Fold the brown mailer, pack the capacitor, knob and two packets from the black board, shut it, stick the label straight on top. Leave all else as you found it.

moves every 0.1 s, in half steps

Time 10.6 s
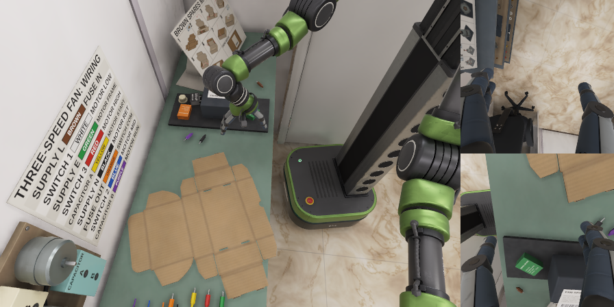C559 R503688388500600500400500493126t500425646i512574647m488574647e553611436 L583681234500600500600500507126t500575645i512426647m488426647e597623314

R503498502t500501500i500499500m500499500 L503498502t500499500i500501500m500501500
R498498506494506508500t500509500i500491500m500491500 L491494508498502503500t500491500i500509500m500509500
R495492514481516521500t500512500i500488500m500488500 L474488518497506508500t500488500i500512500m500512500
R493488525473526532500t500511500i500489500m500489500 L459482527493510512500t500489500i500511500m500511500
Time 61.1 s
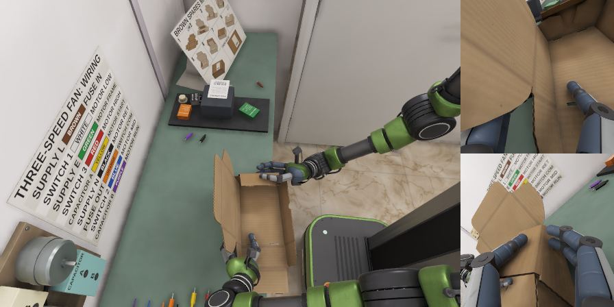C559 R517695346401489494488565575026t500479643i512520645m488523646e626647362 L493702297482540590590543499045t500557647i512491645m488497643e561628250

Rt500502500i500497500m500495499 Lt500522492
Rt500497502i500501501m500498500 Lt500525492
Rt500497502 Lt500527491
Ri500501501 Lt500526491
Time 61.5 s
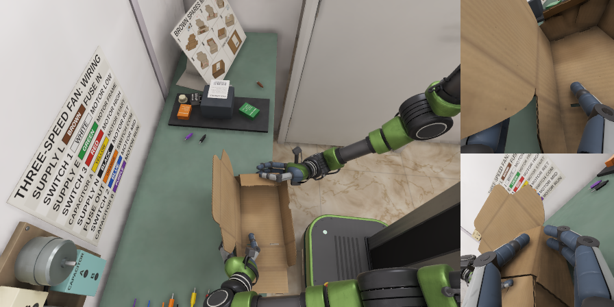C559 R517695346401488494487565575023t500480644i512518645m488522646e625647362 L492702298481539590590544500049t500562645i512494644m488497643e560627250

Lt500525491
Ri500501501m500499501 Lt500525490
Rt500498501 L512530502496500513500
R498500500 L516528502495500523500
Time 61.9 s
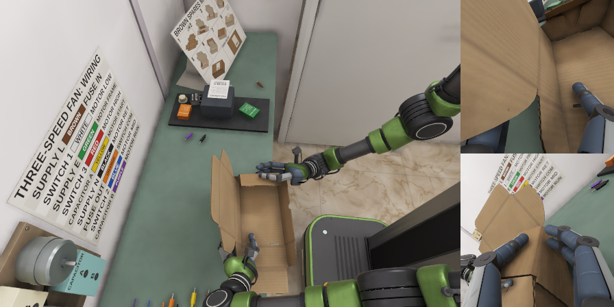C559 R517695346401488494487565575026t500478645i512520646m488522646e625647362 L491702298480539590590545500052t500565644i512495644m488497643e560627250

R496500500m500499500 L521524503494502535500
R492500499 L527522503495502543500
R488500498i500501500 L527522503494502547500
R482500498500498500500 L522524501495502541500
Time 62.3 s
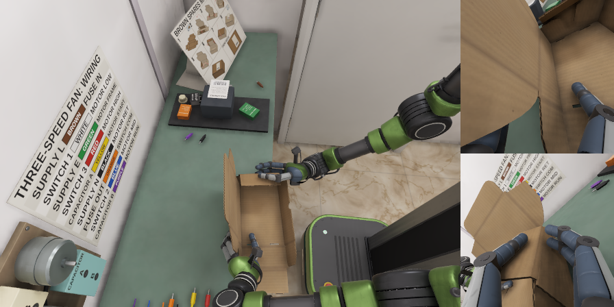C559 R516695346401488494487565575027t500476646i512520646m488522647e624647362 L494700298476535590582558499050t500564644i512494644m488497643e569634250

R475498497
R471500498500496498500 L512532502
R471500496500496498500
R475500497
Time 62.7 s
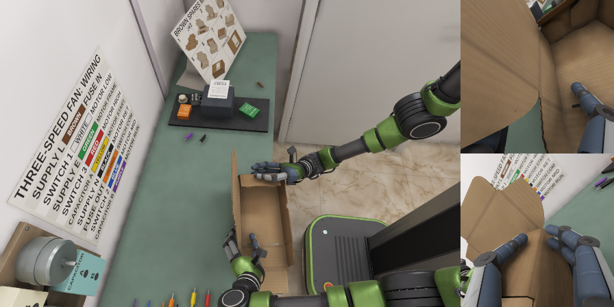C559 R512695346401488492486565574028t500476646i512521646m488522647e621647362 L494699298475534591579562499050t500563644i512494644m488497643e573636250

Rm500499500
Rm500499500
hold
hold
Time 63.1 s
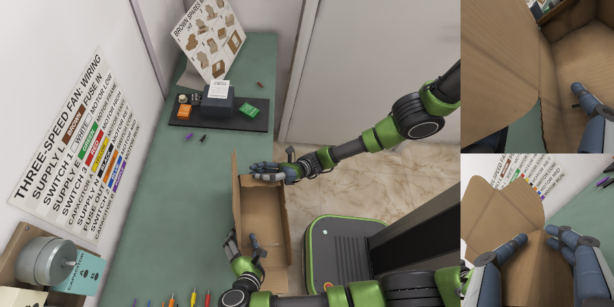C559 R511694346401489491486565574028t500476646i512521646m488522647e619647362 L494699298475534591578562499050t500562644i512494644m488497643e574636250

R487510492526496495500
R480518486549492486500t500499500
R482530484558494467500
R487534490550500451500
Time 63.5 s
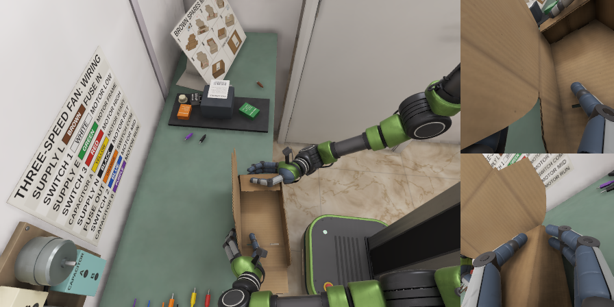C559 R510696344401498487487551585030t500476646i512521646m488524647e624647362 L494699298475534591578562499050t500562644i512494644m488497643e573636250

R491528495533504458500 Lt500511498
R496516499519506473500 Lt500518495
Lt500523492
R496506499 Lt500527490
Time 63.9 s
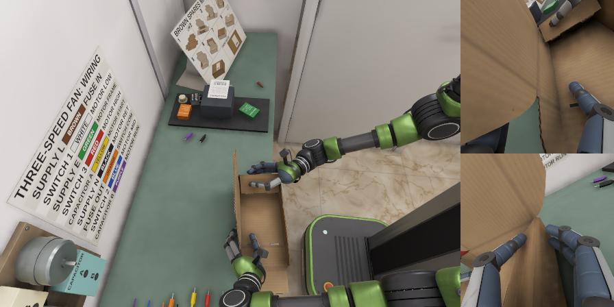C559 R509700343402517490497539592031t500475646i512521646m488524647e633648362 L495700298475534591578562498048t500560645i512492645m488497643e574636250

hold
hold
R498508496523500491500t500503499i500499500 L504532501
R498510496542498483500t500506498i500496499m500494498
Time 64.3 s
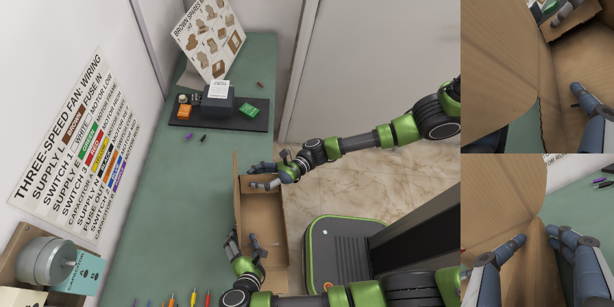C559 R509700343402519490498537593030t500475646i512521646m488524647e634648362 L495699298475534591578562499048t500561645i512493645m488497643e574636250

R498510496554498477500t500508498i500495499m500493498
R498510500551498473500m500493498
R496508500546498468500t500504499
R492508501542498465500t500501500
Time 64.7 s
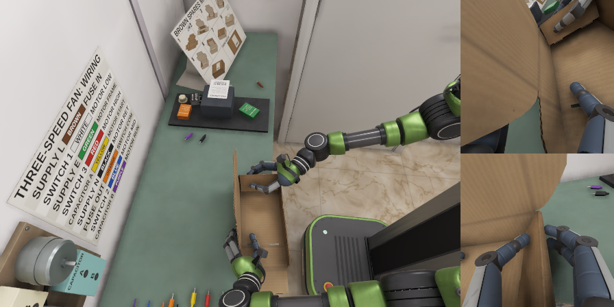C559 R509702343407536496499507600022t500480644i512518646m488520646e639647361 L495699298475534591578562499049t500561644i512493645m488497643e574636250

R486508500541500461500t500499501i500499500m500497500
R480510499542502463500m500499500
R472514499539504473500t500498501i500499500m500500501
R466516498533504486500m500501500
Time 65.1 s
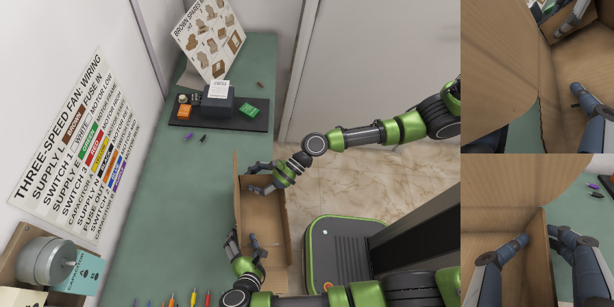C559 R507704343415552507499485599024t500478645i512520647m488519647e637648362 L495699298475534591578562499049t500561645i512493645m488497643e574636250

R472514499521502493500t500499500m500500499
R480510499i500499500m500500499
L504532501494498513500
Rm500500501
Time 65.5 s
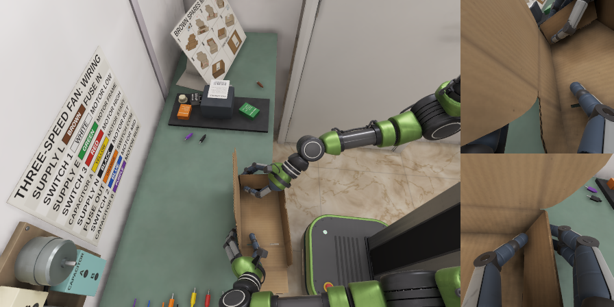C559 R505705343416552511499478598026t500477645i512521647m488519646e633648362 L495699298474534591578562499049t500561644i512493645m488497643e574636250

R494504501502500500500
hold
hold
R496502502502500500500t500502500i500496499m500499500 Lt500514497
R497500504504500500500t500510497i500490497m500492497 Lt500520495
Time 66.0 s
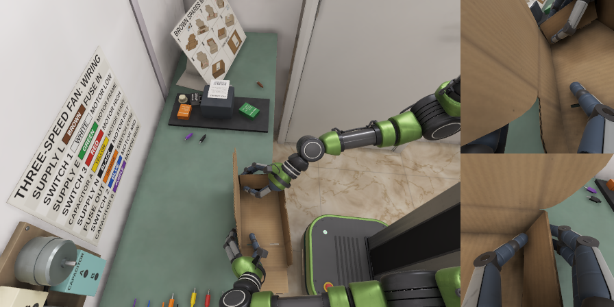C559 R505705343415552511499477597026t500477645i512520647m488519647e633648362 L495700298474534591578562499048t500560645i512493645m488497643e574637250

R495498507506500499500t500520492i500482493m500485494 Lt500524492
R495496509506500499500t500527488i500478491m500481492 Lt500526491
R495494509506500499500t500523489i500479491 Lt500526491
R497492508506500499500t500522490i500479491m500486494
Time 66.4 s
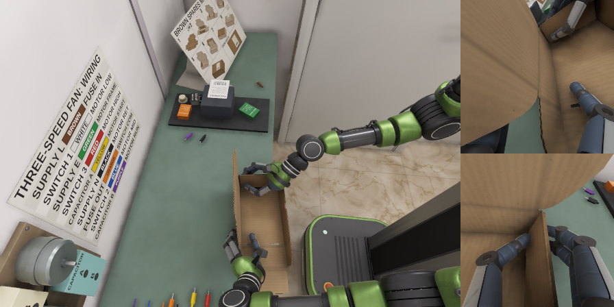C559 R504705344416552513499475597014t500482643i512516645m488511644e633648362 L495699298475534591579562499049t500561645i512493645m488497643e574637250

R497490508t500522490m500487495
R497488508t500523490m500488495
hold
R497488506
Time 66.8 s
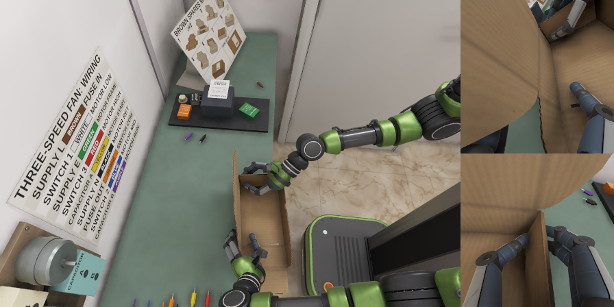C559 R504704344416553513499474596013t500482644i512514645m488509644e634648362 L495699298474533591579562499048t500561645i512493645m488497643e574637250

hold
R497488506
R497488508
R495488509t500524489i500483492m500490496
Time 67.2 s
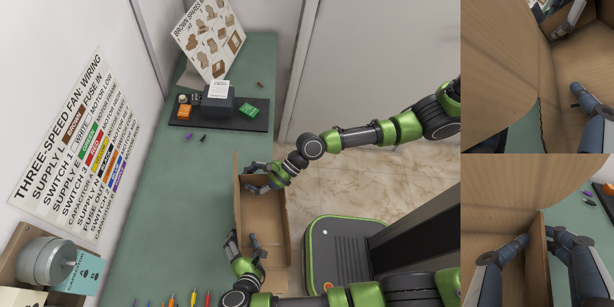C559 R505703344416553513498474596012t500481644i512513645m488509644e634648362 L495699298474533591579561500048t500561645i512493645m488497643e574636250

R495488509
R495488509
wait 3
R495490509
R495488509
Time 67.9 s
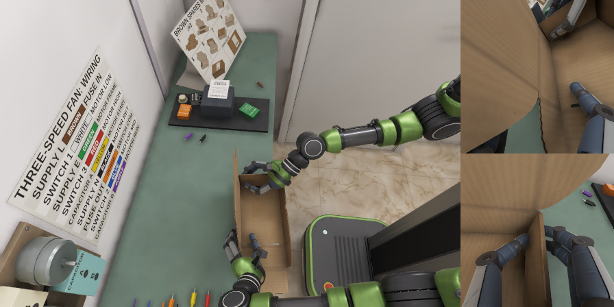C559 R505702344416553513498474596012t500481644i512513645m488509644e634648362 L495699298474533591579561500048t500561645i512493644m488497643e574636250

R495486509
R495486509t500525488i500484493m500489494
hold
hold
R495488507t500519492i500488495m500492496
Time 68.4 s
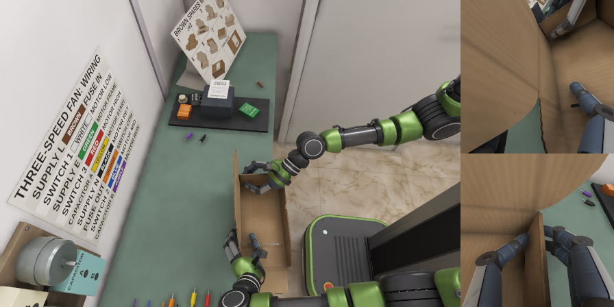C559 R505702345416553513498474596012t500481644i512512645m488508644e634648362 L495699298475533591579561500048t500561645i512493644m488497643e574636250

R495490505t500507498i500496499m500497499
R496492502t500499500i500501500m500501500
R496494500t500498500i500503500m500503500
R498502496t500497500i500503499m500504500 L506532503
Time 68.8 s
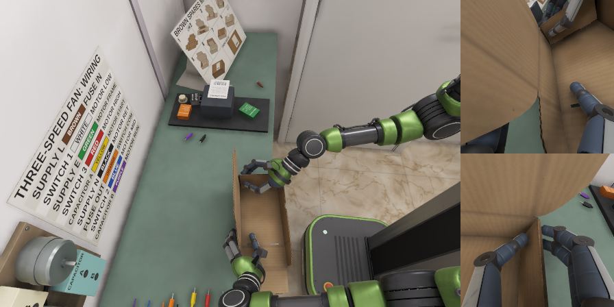C559 R504701345416552514499473596017t500477645i512514646m488510644e634648362 L495699298474534591579562499049t500561645i512493645m488497643e574636250

R498506496
R497508494500500498500
Ri500501500
R500508496
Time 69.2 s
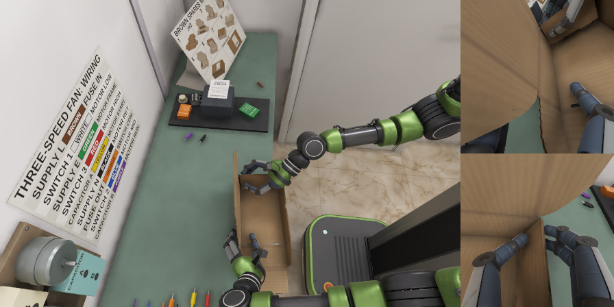C559 R504701344416552514499473596021t500477645i512517645m488513644e634648362 L495699298474534591578562499048t500561645i512493645m488497643e574636251

R500508496500498498500i500499500
R498510496
R498512496498500500500
R496516500496500500500i500497499m500498500
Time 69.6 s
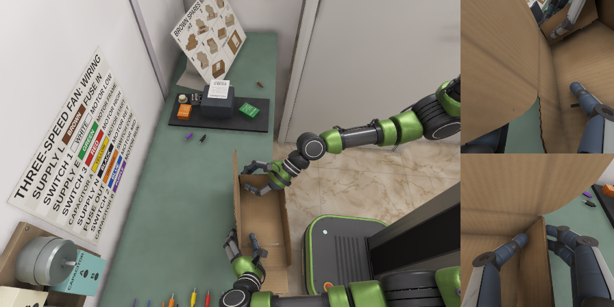C559 R505702344416552513499474597022t500477645i512519646m488514644e634648362 L495699298474534591578562499048t500561645i512493645m488497643e574636250

R497518504494502501500
R497516504i500496499
Rt500501499i500496499m500497499
Ri500496499
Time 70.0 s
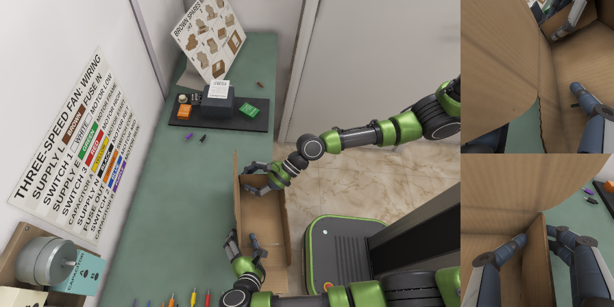C559 R504704344416552512499476597021t500477644i512517645m488513644e634648362 L495699298474534591578562499048t500561645i512493645m488497643e574637250

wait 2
R496502502502500500500t500501500i500498500m500501501
R497500504504500500500t500511497i500492498m500494499
R497498504506500499500t500521492i500485494m500487495
R497498504506500499500t500524490i500483493m500484493
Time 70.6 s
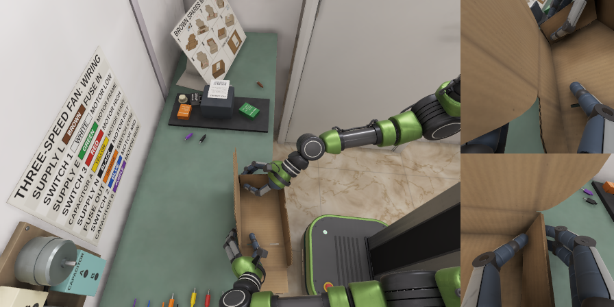C559 R504704344416552513499475597015t500480643i512514645m488510644e634648362 L495699298474534591578562499048t500561645i512493645m488497643e574637250

R497496504t500523490i500482492m500485493
R497494504t500521491m500486494
R499492504i500483493
R496490502
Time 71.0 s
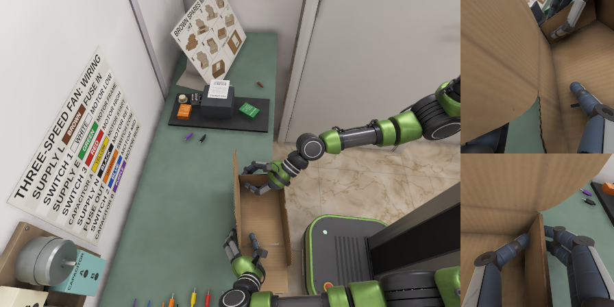C559 R504704345416553514499473596011t500482643i512512644m488507644e634648362 L495699298474534591579562499048t500561645i512493645m488497643e574637250

R496490502t500521491m500487494
R496488502
hold
R496488502
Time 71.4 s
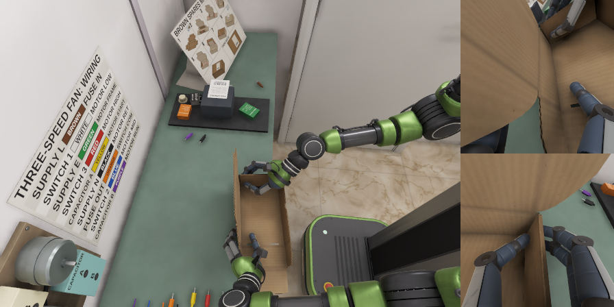C559 R505703345416553514499473596011t500481643i512512644m488507644e634648362 L495699298474534591579562499048t500561645i512493645m488497643e574637250

R497488504
R497488504
hold
hold
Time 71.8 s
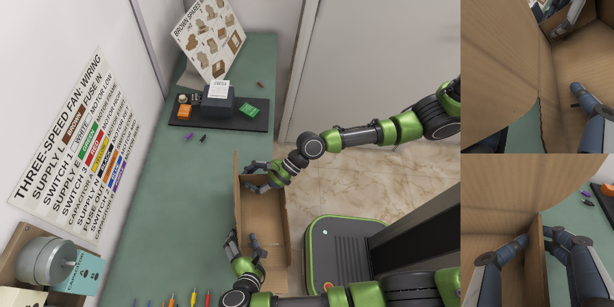C559 R505702345416553514499473596010t500481643i512511644m488506644e634648362 L495699298474533591579562500048t500561645i512493644m488497643e574636250

Rt500523490
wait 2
R495490505
hold
R495488505
R497488504
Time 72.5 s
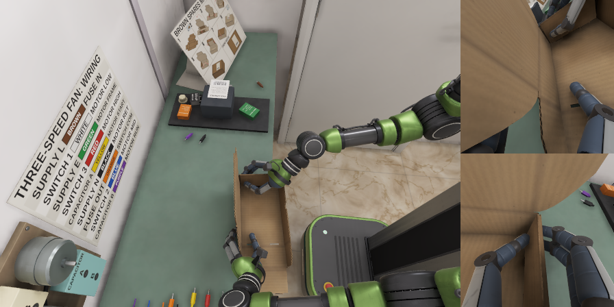C559 R505702345416553514499473596010t500481643i512511644m488506644e634648362 L495699298474533591579562500048t500561645i512493644m488497643e574636250

R497488504
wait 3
R495494505
R494498503
R494502503
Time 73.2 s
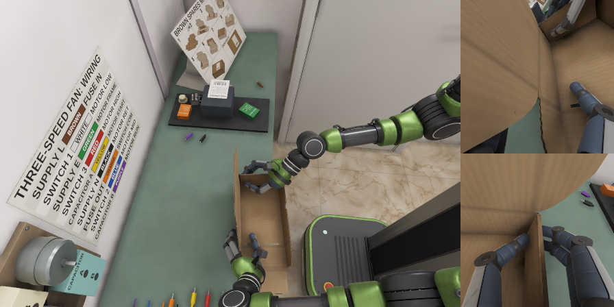C559 R505702345416553514499473596010t500481643i512511644m488506644e634648362 L495699298474533591579561500048t500561645i512493644m488497643e574636250

R492504503502498502500
R492506503
R492506503
R494506503
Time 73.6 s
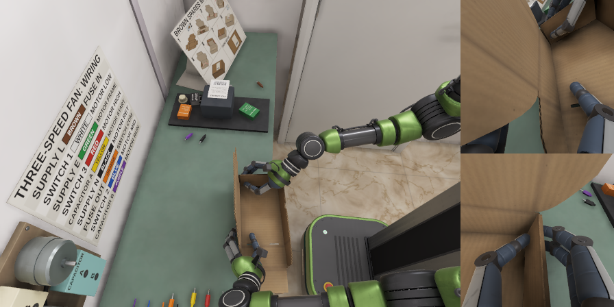C559 R504704345416553513498473596010t500482643i512511645m488506644e634648362 L495699298474534591579562499048t500561645i512493645m488497643e574637251

R494508503
R494512503
R494514503500498500500
hold
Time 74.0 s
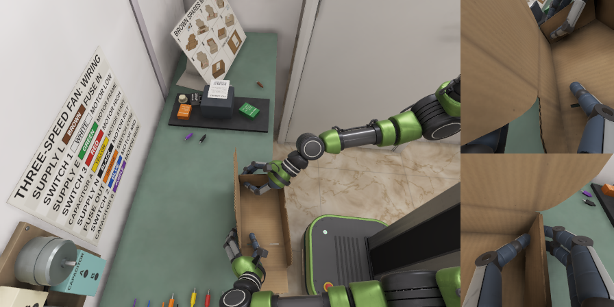C559 R504704345415552513498473596009t500483643i512512645m488507644e633648362 L495699298474534590578562499048t500561645i512493645m488497643e574636251

hold
Rt500521491i500483493
hold
R494512503
hold
R494514503t500519492m500488495 Lt500514496
R494516503504502498500t500517493i500485494m500489496 Lt500519494
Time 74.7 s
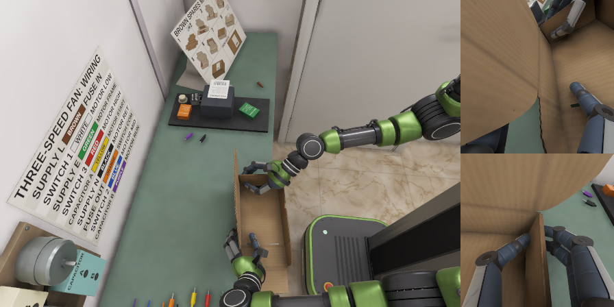C559 R504704345415551512498473596009t500483643i512512645m488507644e633648362 L495699298474534590578562499048t500561645i512493645m488497643e574637251

R494522503t500516493i500486494m500490496 Lt500520494
R496526502506502497500t500515494m500491496 Lt500520494
R496528502508500497500t500514495i500487495
R498532502508500497500i500488496
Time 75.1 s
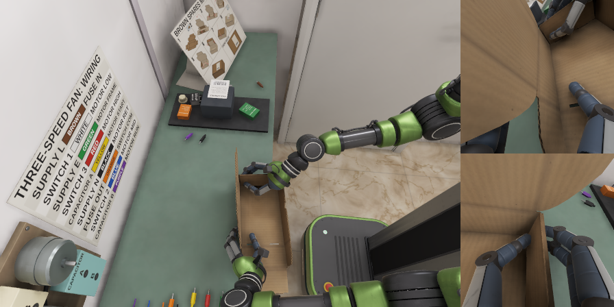C559 R504704345415551514499471596009t500484642i512513645m488507644e633648362 L495700298474534590578563499047t500559645i512492645m488497643e574637251

R499534504508500497500m500491496
R499534504
Rt500511496
Ri500487495
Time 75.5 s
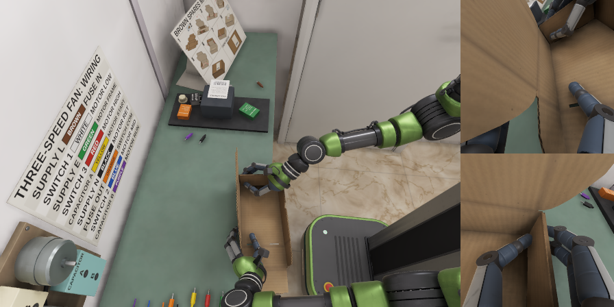C559 R504705345414549516500469595009t500485642i512514646m488508644e633648362 L495700298474534590578563499047t500559645i512492645m488497643e574637251

Rm500491496
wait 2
R499532506501500496500t500508498i500488496m500492497 Lt500512497
R499534506t500506499i500490497m500493498
R499536506500500498500t500505499i500491497m500494498
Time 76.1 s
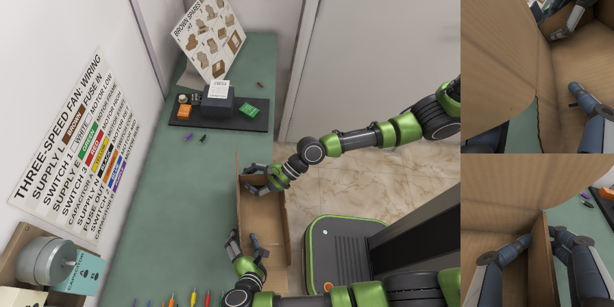C559 R504706344415549516500468595010t500485642i512515646m488509645e633648362 L496700298474534590578563499046t500558645i512491645m488497643e575637251

R497532506t500505499m500495498 Lt500512498
R497530508498498500500t500504499i500491497
R497530508m500495498
R497530508500498502500i500492497
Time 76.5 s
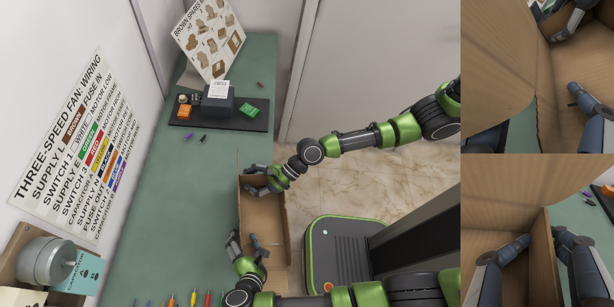C559 R504707344414549516500469595011t500484642i512515646m488510645e632648362 L496700298474534590578563499045t500557645i512491645m488497643e575637251

R497528508500498502500
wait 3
R499528504i500492497 Lt500514497
R498530502t500506499i500491497
R498532502501496506500m500494498
R498534500
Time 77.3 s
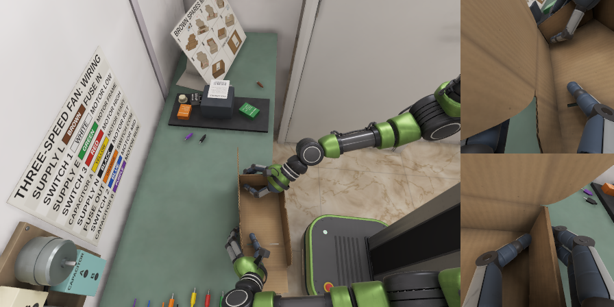C559 R504707344415550516500470595011t500484642i512515646m488510645e632648362 L496700298474534590578563499045t500556645i512491645m488497643e575637251

R498534498
R500536498
R500536496
R499536494501496510500
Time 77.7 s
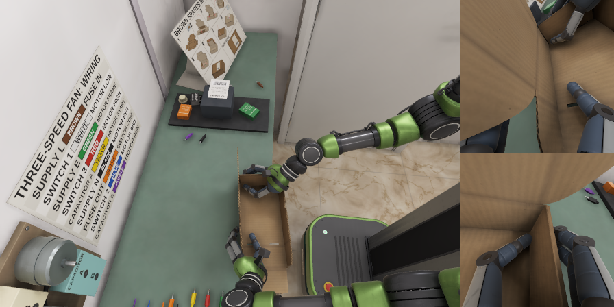C559 R504708344416551516499470595011t500484642i512516646m488510645e631648361 L496700298474534590578563499045t500556645i512491645m488497643e575637251

hold
R501536496
R501536496
hold
hold
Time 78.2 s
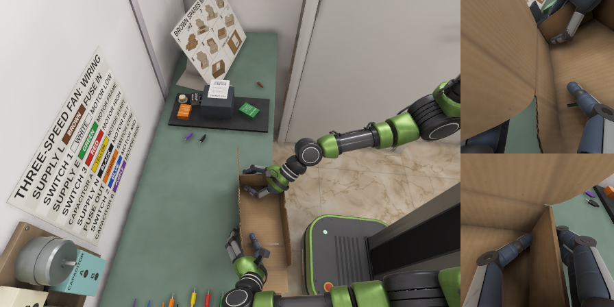C559 R504708344415551515497467594012t500485642i512518646m488511645e630648361 L496700298474534590578563499045t500556645i512491645m488497643e575637251

R502526500491502509500
R502516500489504507500
R500506502489504505500
R500496500487502506500
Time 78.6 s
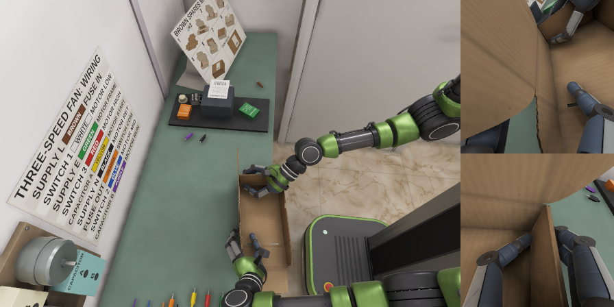C559 R504708344416553515499472596012t500485643i512516646m488511646e631648361 L496700298474534591578563499045t500557645i512491645m488497643e575637251

R498486502493498505500
R498480502492500503500
R497478504484498502500
R495480505476498501500
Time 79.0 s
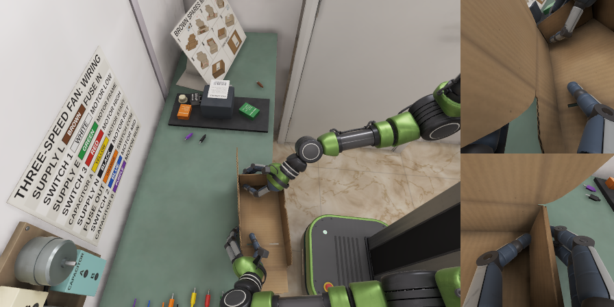C559 R504707344416553513500476597013t500483643i512515647m488511646e632648362 L496700298475534591579562499045t500557645i512492645m488497643e575637251

R495484507470496502500t500507497i500492497
R495488509466496500500
R497496510472494501500i500491496
R499508506t500507498i500491497m500491496
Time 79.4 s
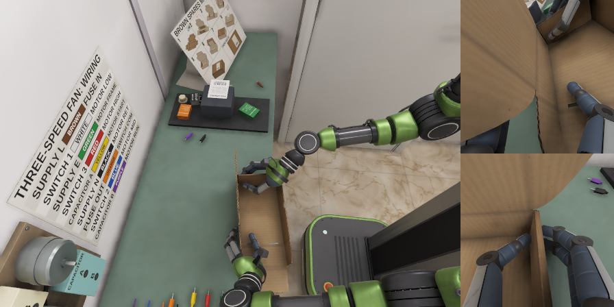C559 R503705345416554504500492600010t500484643i512512645m488511646e632648362 L495700298474534590578562499045t500556645i512492645m488497643e575637251

R498516502494496501500t500508498i500493498m500492497
R498522500502496500500
R498528500508496501500m500491497
R498532500510496501500
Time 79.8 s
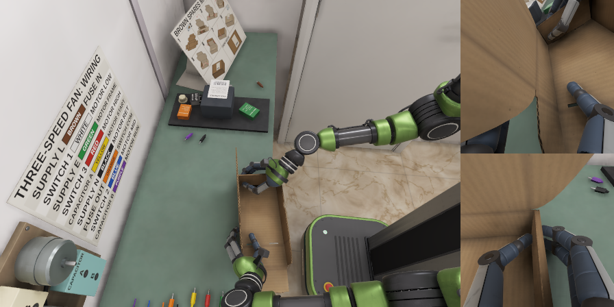C559 R503706345416555506501491600008t500486643i512512646m488511646e631648362 L496700298474534590578563499044t500556645i512492645m488497643e575637251

R500536500512496502500i500492498
R500540500510496503500
hold
R500536500i500492497
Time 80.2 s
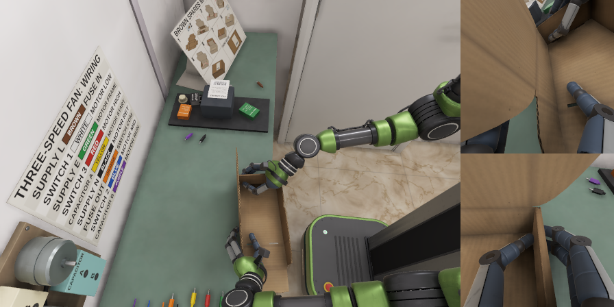C559 R503707345417556510501484599005t500488642i512512646m488509646e630648362 L496700298474534590577563499044t500556645i512491645m488497643e575637251

R500534498501494506500t500506499i500491497m500491497
hold
hold
R500534500t500505498
Rt500504498 Lt500512498
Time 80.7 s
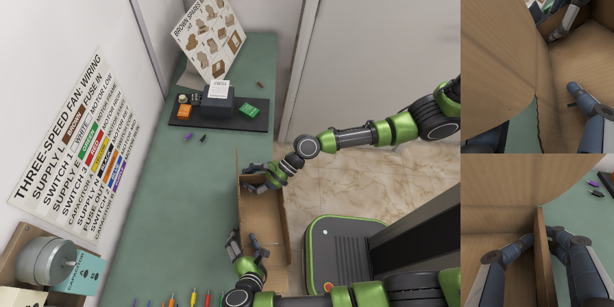C559 R503707345417555510500482598004t500489643i512512646m488509646e630648361 L496700298474534590577563499044t500556645i512491645m488497643e575637251

R500536500497496506500
R500540500499496506500t500503499i500491497m500492497
R500544500501496506500
R500546502499496506500
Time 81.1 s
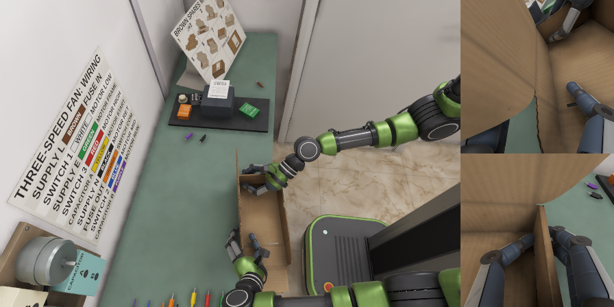C559 R503708345416553513501478597005t500489643i512513647m488509646e630648361 L496700298474534590578563499044t500555645i512491645m488497643e575637251

R500540502497496506500i500491497 Lt500512498
hold
R502536502492496503500
R502536504m500492497
hold
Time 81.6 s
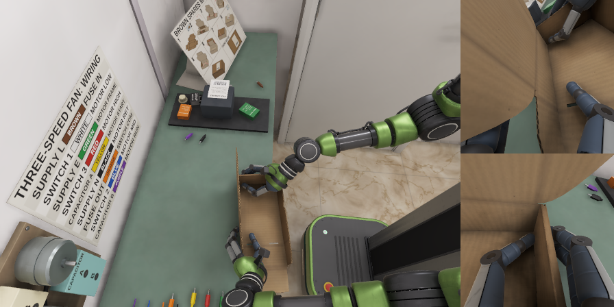C559 R503708345416552513500476597005t500489643i512514647m488510646e630648361 L496700298474534590578563499044t500555645i512491645m488497643e575637251

hold
R502526504490496503500t500502499 Lt500511498
R500514504488496503500m500493497
R499504504486494504500
R496494502i500491497 Lt500511498
R496484502485490506500
